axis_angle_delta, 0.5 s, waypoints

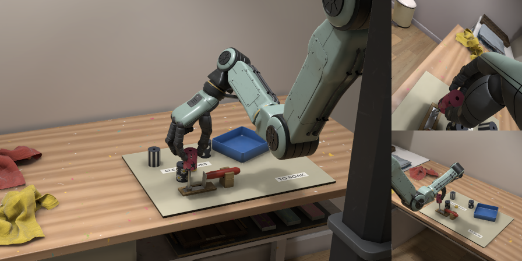R 601 90 137, 2 0 -100, 3 100 0, 29, tips 19 32 149, 31 79 150, 8 81 149, -13 51 67. Base. Camera -833 725 933, 83 -37 -42, -40 -92 2

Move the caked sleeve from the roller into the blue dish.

position: 0.0 0.1 1.5; rotation: 0.36 0.93 -0.01 0.7; gripper: 1.5; thumb: 0.2 1.1 -0.2; index: -0.1 -0.6 -0.2; middle: 0.0 -0.4 -0.1; ring: 0.0 0.0 0.0
base: 0.0 0.0 0.0
